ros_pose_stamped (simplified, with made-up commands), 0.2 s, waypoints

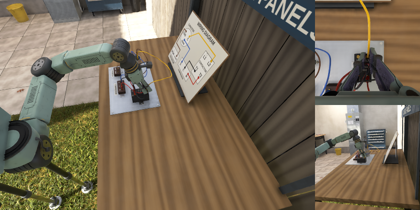R 719 171 932, 35 -8 -93, -22 -98 0, 10. Base. Camera 541 -372 1522, 25 57 -79, 91 -41 -1
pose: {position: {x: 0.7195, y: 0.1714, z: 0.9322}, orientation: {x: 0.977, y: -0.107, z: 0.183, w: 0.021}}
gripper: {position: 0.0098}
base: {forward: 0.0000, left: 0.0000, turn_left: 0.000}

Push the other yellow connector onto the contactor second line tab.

pose: {position: {x: 0.7204, y: 0.1718, z: 0.9182}, orientation: {x: 0.979, y: -0.107, z: 0.174, w: 0.020}}
gripper: {position: 0.0000}
base: {forward: 0.0000, left: -0.0001, turn_left: 0.000}
